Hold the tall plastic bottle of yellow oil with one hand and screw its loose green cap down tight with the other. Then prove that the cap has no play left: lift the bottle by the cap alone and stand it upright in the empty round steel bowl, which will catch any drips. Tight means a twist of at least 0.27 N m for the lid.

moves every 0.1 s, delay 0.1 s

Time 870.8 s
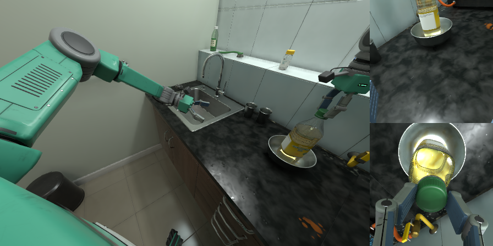C540 R622564339500600500531500595036e602490257 L524586370592526470469499405116e423520341

R499501498
hold
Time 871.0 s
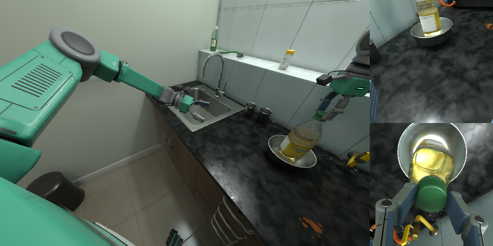C540 R622565339500600500531500595036e602491258 L524586370592526470469499405116e423520341

hold
hold
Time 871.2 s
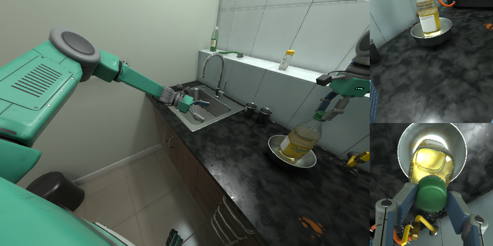C540 R623565340500600500531500595036e602491258 L524586371592526470469500405116e423520342

R499501498500500500531
hold
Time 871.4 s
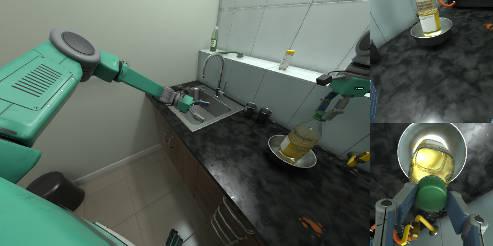C540 R623565340500600500531500595036e602491258 L524586371592526470469499405116e423520341

hold
hold
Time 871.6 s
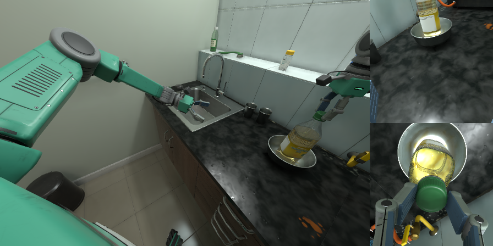C540 R623565340500600500531500595036e602491258 L524586371592526470469500405116e423520342

hold
hold
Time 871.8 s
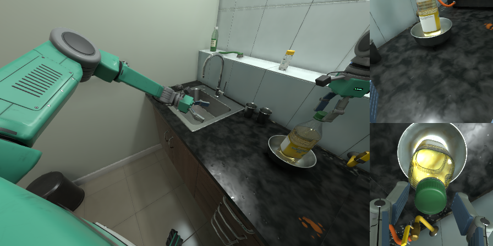C540 R622566340500600500531500595064e602491258 L524586371592526470469499405116e423520342

hold
hold
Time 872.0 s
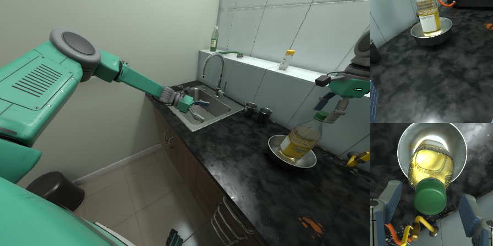C540 R622566340500600500531500595068e602491258 L524586371592526470469499405116e423520342

R500492498
R500479498
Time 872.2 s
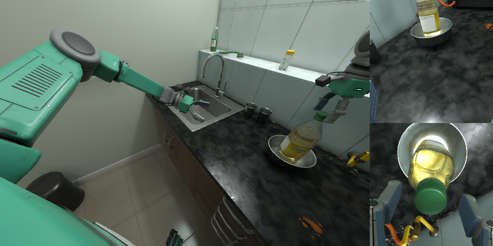C540 R622566340500600500531500595068e602491258 L524586371592526470469499405116e423520342

R498466493e500494495
R495458483
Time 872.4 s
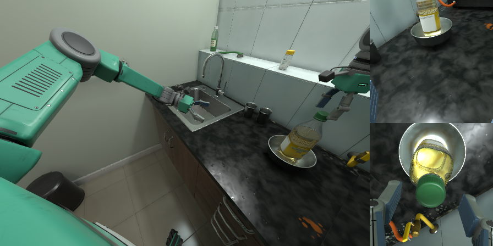C540 R622561339500600500531500595068e601490258 L524586371592526470469499405116e423520341

R492462469500500500514
R488473456
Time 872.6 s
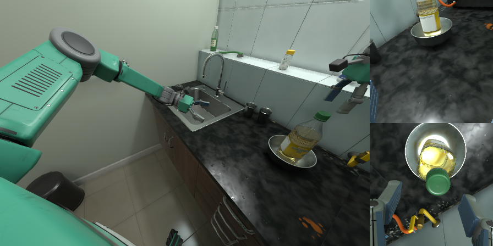C540 R621552335500600500531500595068e602486254 L524586371592526470469499405116e423520341

R486484449500500500534
R485489449
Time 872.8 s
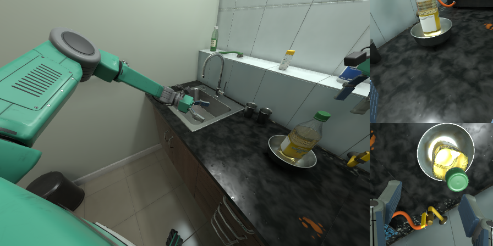C540 R618548326500600500531500595068e601478246 L524586371592526470469499405116e423520341

R487492456499500501540e501480467
R490494466499500501536e502488475
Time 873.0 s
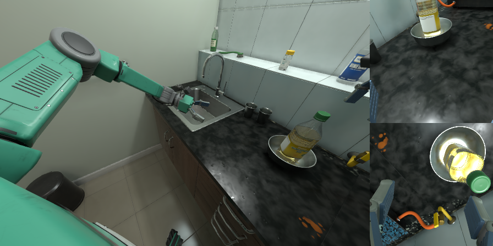C540 R616546318500600501531499595081e600470236 L524586371592526470469499405116e423520342

R495496479e502494486
R498498490e501499497
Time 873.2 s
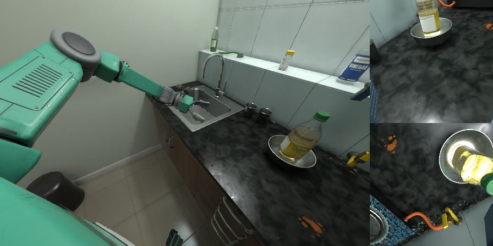C540 R613545310500600501531499595116e601467229 L525586371592526470469499405116e423520342

hold
hold
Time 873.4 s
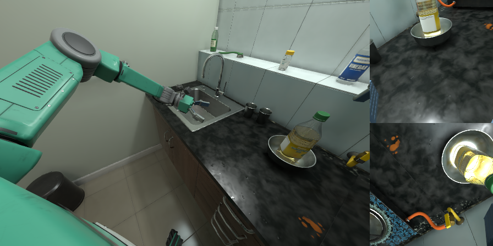C540 R613545309500600500531500595116e601466227 L525586371592526470469499405116e423520342

hold
hold
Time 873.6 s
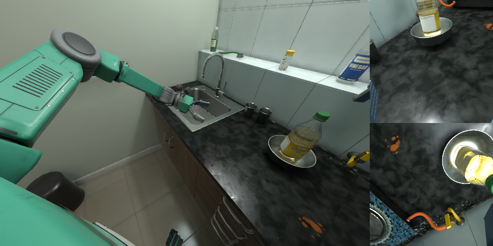C540 R613545309499600500531500595116e601466227 L525586371592526470469499405116e423520342

hold
R501499499
R501499500
hold
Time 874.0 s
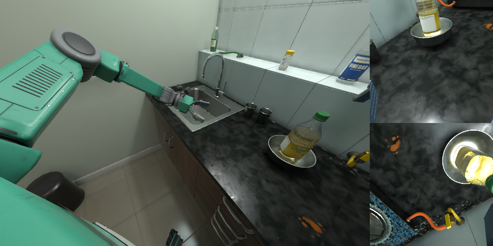C540 R613545309499600500531500595116e601466227 L525586371592526470469499405116e423520342

hold
hold
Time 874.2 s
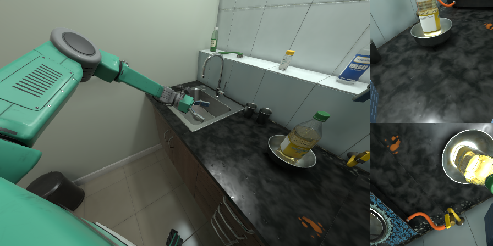C540 R613545309499600500531500595116e601466228 L525586371592526470469499405116e423520342

hold
hold
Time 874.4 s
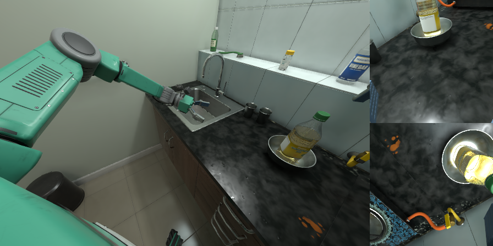C540 R613545309499600500531500595116e601466228 L525586371592526470469499405116e423520342

hold
hold
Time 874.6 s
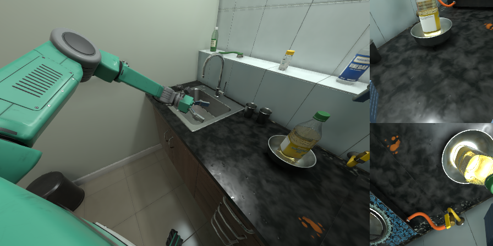C540 R613545309499600500531500595116e601466228 L525586371592526470469499405116e423520342

hold
hold
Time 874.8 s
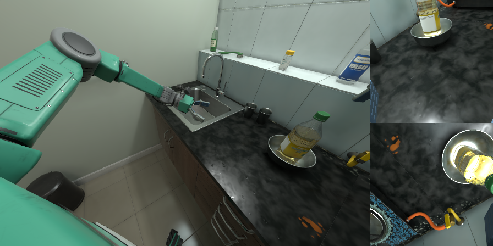C540 R613545309499600500531500595116e601466228 L525586371592526470469499405116e423520342

done
